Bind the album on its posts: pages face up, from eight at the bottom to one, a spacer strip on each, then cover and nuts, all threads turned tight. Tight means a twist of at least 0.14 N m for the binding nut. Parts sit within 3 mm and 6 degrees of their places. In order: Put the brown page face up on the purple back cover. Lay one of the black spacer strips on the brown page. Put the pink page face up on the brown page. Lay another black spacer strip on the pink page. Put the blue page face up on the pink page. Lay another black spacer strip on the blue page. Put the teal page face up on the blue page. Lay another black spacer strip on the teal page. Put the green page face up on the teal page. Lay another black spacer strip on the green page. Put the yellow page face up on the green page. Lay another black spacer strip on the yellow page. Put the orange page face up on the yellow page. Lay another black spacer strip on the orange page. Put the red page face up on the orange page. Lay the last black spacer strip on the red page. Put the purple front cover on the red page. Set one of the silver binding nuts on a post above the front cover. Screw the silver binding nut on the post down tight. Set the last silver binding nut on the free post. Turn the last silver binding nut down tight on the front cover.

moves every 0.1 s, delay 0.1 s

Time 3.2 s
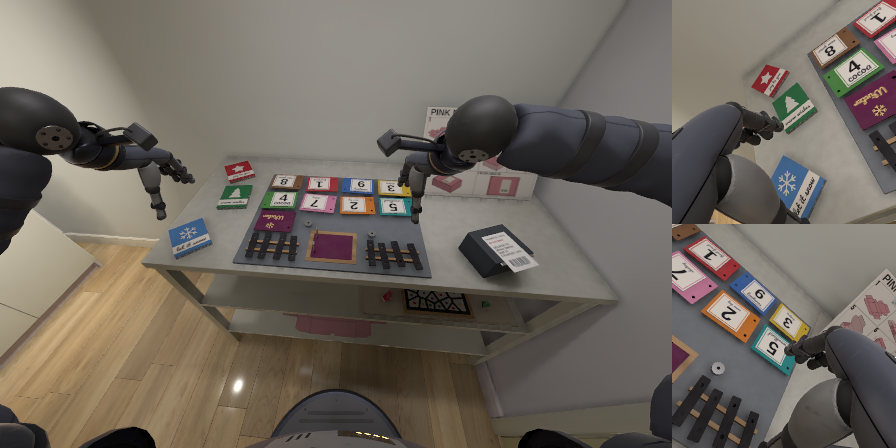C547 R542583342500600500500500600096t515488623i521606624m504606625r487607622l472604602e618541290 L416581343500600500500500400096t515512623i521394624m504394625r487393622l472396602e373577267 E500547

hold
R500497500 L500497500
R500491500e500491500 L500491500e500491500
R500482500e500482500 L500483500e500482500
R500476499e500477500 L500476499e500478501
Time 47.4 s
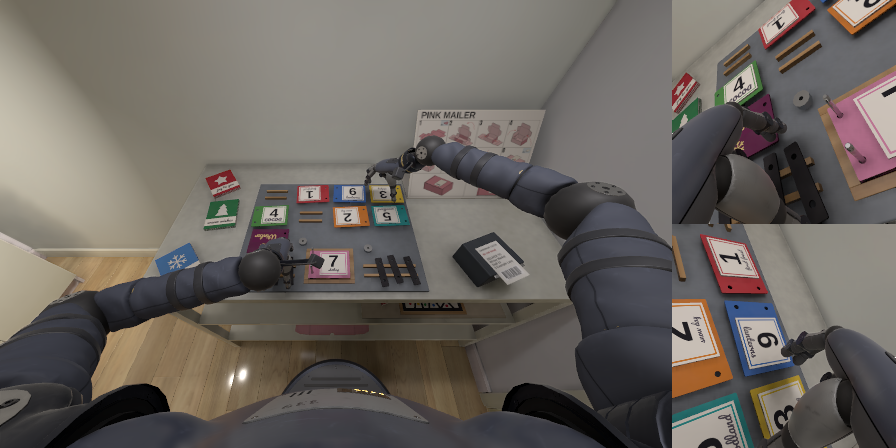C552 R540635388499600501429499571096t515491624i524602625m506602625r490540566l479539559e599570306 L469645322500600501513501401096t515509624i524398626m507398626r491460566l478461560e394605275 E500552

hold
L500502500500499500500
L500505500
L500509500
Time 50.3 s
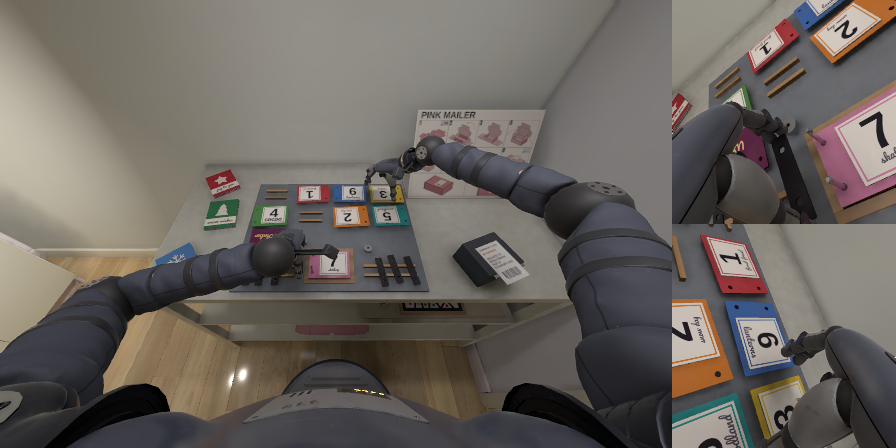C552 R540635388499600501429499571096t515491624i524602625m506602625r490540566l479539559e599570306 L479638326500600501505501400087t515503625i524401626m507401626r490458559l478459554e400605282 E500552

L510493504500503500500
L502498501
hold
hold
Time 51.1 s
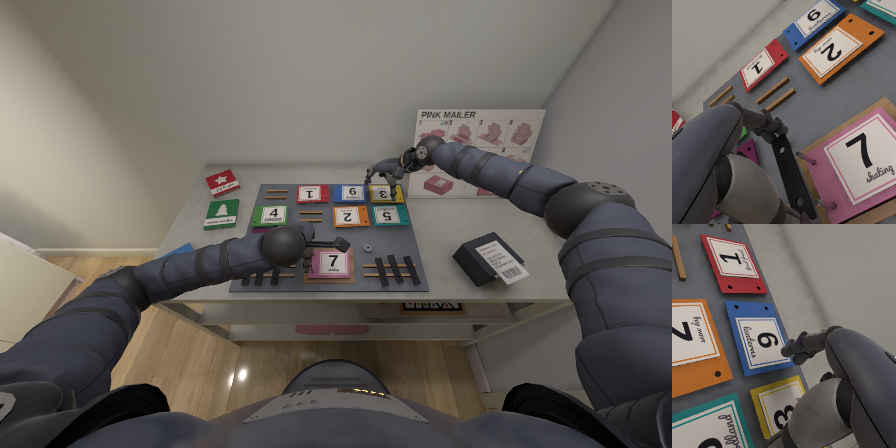C552 R540635388499600501429499571096t515491624i524602625m506602625r490540566l479539559e599570306 L484635327500600501501501400087t515503625i524401626m507401626r490458559l478459554e406605287 E500552

L504509500
L502511500
L500512500
L500510500
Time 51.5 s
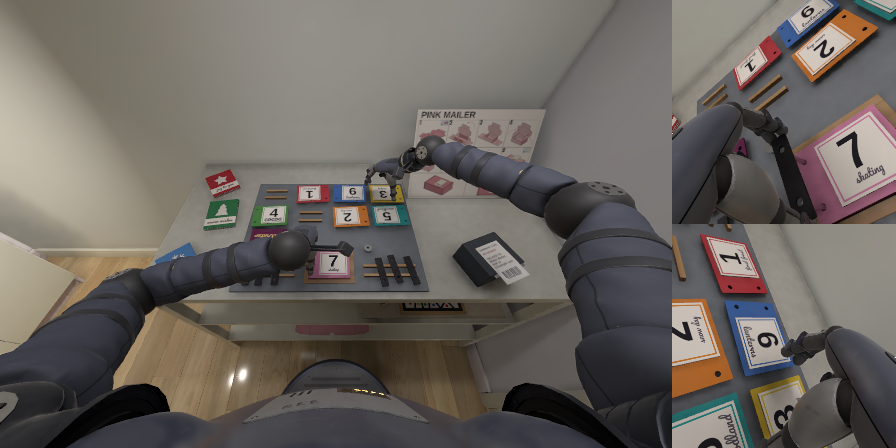C552 R540635388499600501429499571096t515491624i524602625m506602625r490540566l479539559e599570306 L485639328500600501501501400087t515503625i524401626m507401626r490458559l478459554e407606287 E500552

L500507499
hold
L500501500
hold
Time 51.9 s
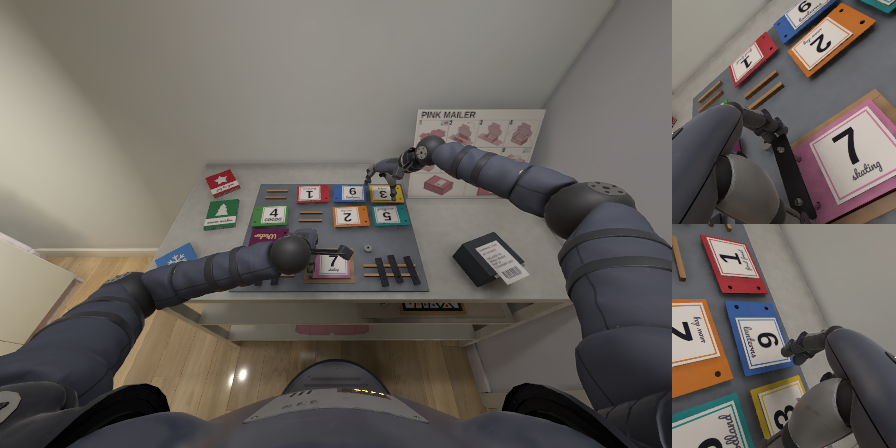C552 R540635388499600501429499571096t515491624i524602625m506602625r490540566l479539559e599570306 L485642327500600501501501400087t515503625i524401626m507401626r490458559l478459554e407607286 E500552

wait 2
L500503500
L500507500
L499513500
L499517500
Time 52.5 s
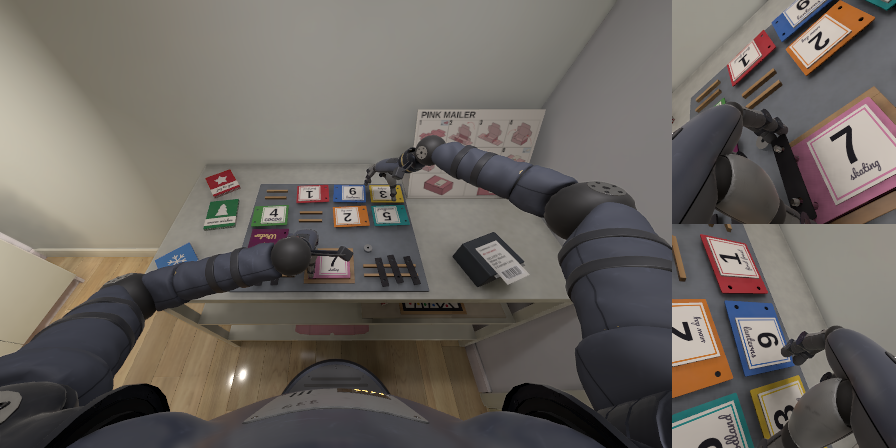C552 R540635388499600501429499571096t515491624i524602625m506602625r490540566l479539559e599570306 L485644328500600501501501400087t515503625i524401626m507401626r490458559l478459554e407608285 E500552

L500517499
L500514499
L500508500
L500504500t501497500i499502500m500502500
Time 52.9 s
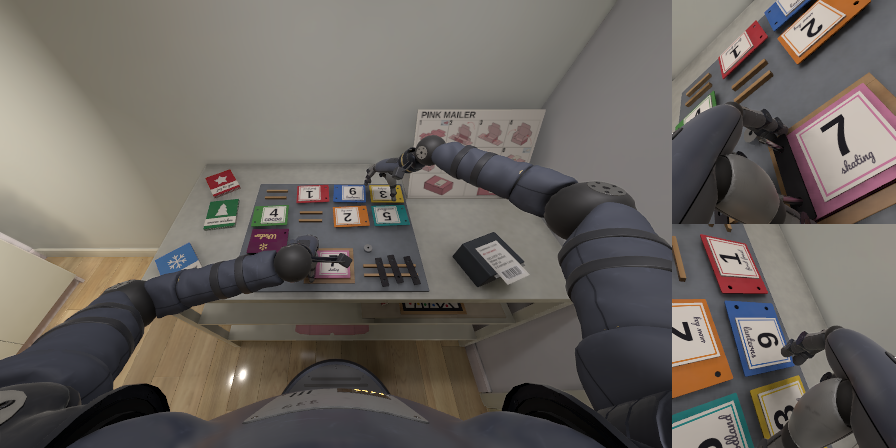C552 R540635388499600501429499571096t515491624i524602625m506602625r490540566l479539559e599570306 L485651327500600501501501400087t515504625i524401626m507401625r490458559l478459554e407610283 E500552

Lt500499500i500501500m500501500
Lt500501500i500499500m500499500
Lt500502500i500497500m500497500
Lt500502500i500497500m500496500
hold
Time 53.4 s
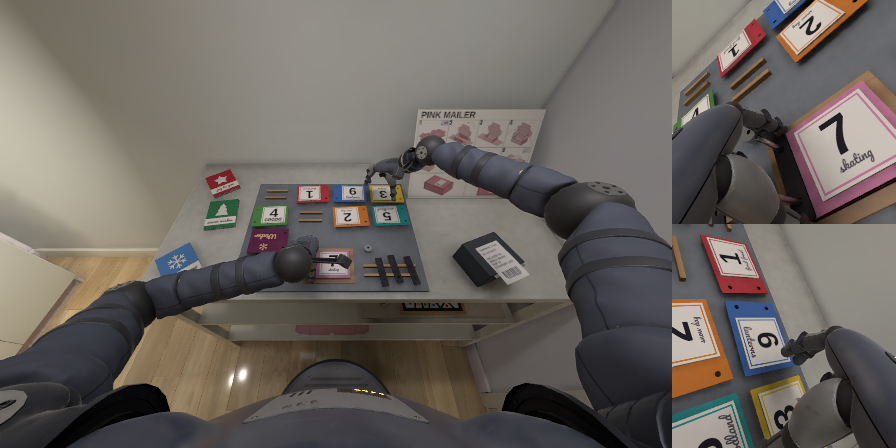C552 R540635388499600501429499571096t515491624i524602625m506602625r490540566l479539559e599570306 L485651327500600501501501400091t515505625i524400626m507400625r490458559l478459554e407610282 E500552

Lt500502500i500499500m500498500r500501503l500500502
Lt500502499i500499500r500501505
Lt500503499m500499500
Lr500501503l500500502
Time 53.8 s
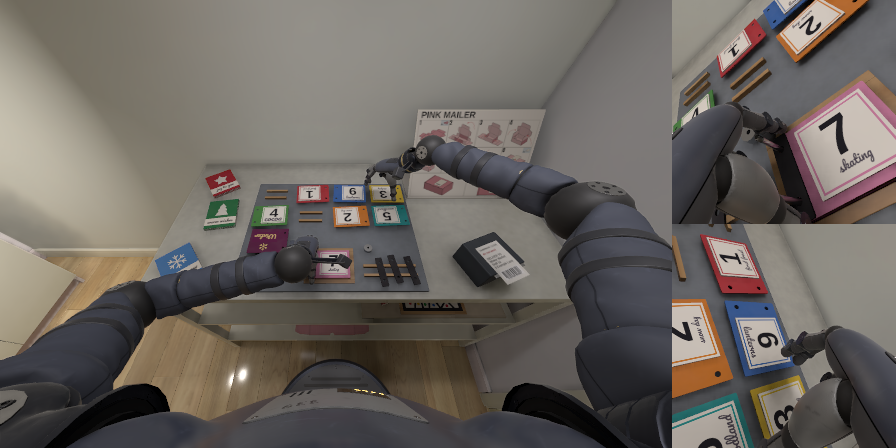C552 R540635388499600501429499571096t515491624i524602625m506602625r490540566l479539559e599570306 L485651327500600501501501400096t515508624i524398625m507397626r490459562l478459555e407610282 E500552

Li500499500r500500502
Lr500500502
Ll501502503
R499500500 L500499500
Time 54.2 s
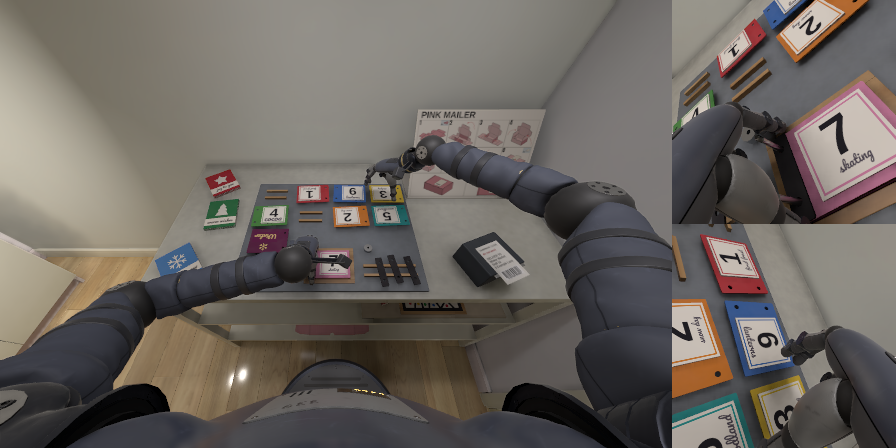C552 R540635388499600501429499571096t515491624i524602625m506602625r490540566l479539559e599570306 L485651327500600501501501400096t515510624i524397625m507397626r490459566l478459557e407610282 E500552

R496502501500503500500 L500495500e499496503
R492504504500508500500 L498490499e497493504
R482507510500518500500 L490482497500502500500
R473510515500526500500e474501513 L482475496500504500500
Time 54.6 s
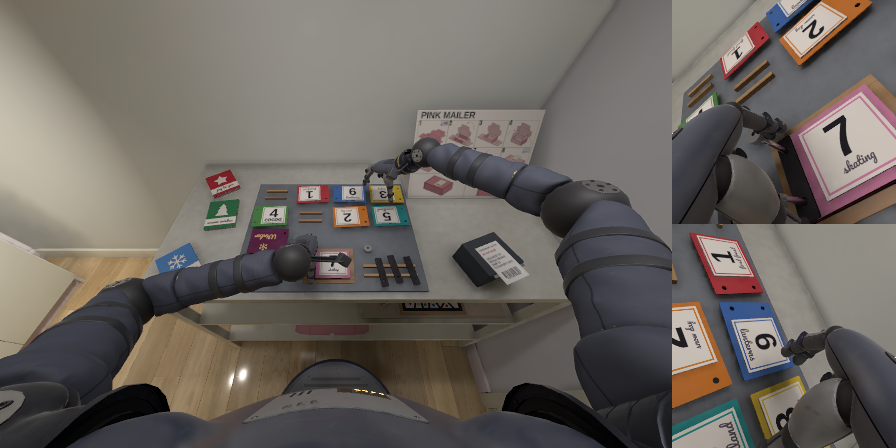C552 R537637389499600500436499577096t515491624i524602625m506602625r490540566l479539559e598570306 L484649327500600501500501400096t515510624i524398625m507397626r490459566l479461560e406609283 E500552

R465512518500532499500e462513514 L472472494500506500500
R460514521500538499500e447517515 L461474492500509500500
R462513521501537500500e440514514 L452480490500511500500t500498501i500501500m500501500
R469511516501529500500e445510509 L447489488500511500500i500501500
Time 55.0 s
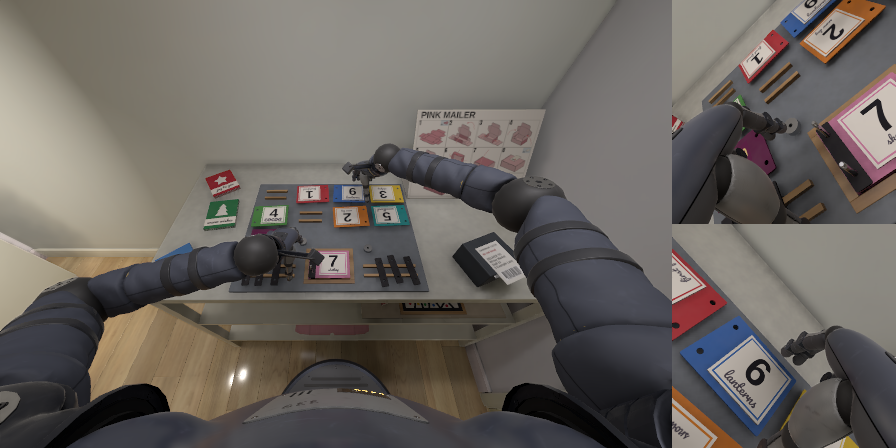C552 R523642397499600500480500598096t515491624i524602625m506602625r490540566l479539559e582573312 L471637324500600502489502401096t515510624i524398625m507396625r490459566l479461560e393600279 E500552

R481507510501519499500e461505504 L447496487500512500500i500499500
R493504504501509499500 L449499488500512500500
R500501502 L455499490500510500500
L464499492500508500500
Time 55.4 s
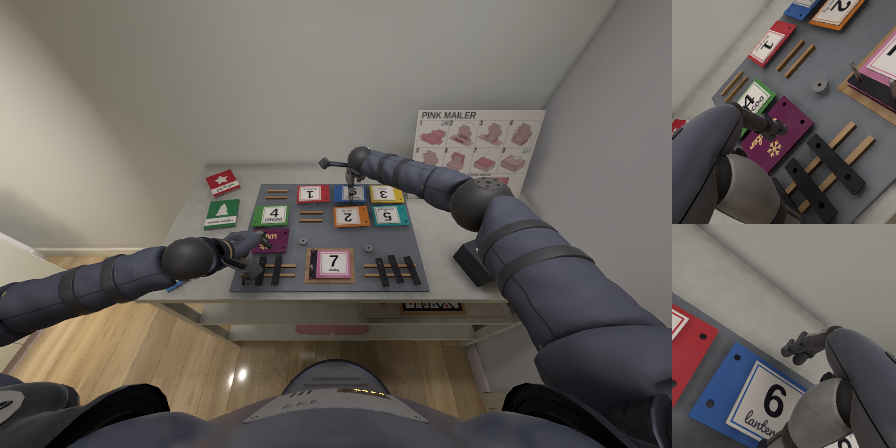C552 R516645401500600501503499600096t515491624i524602625m506602625r490540566l479539559e566576315 L449635319500600502473502404095t515508624i523399626m507397625r490459566l479461560e372581260 E500552

L477500495500505500500
L489501497
L497501499499501500500
hold
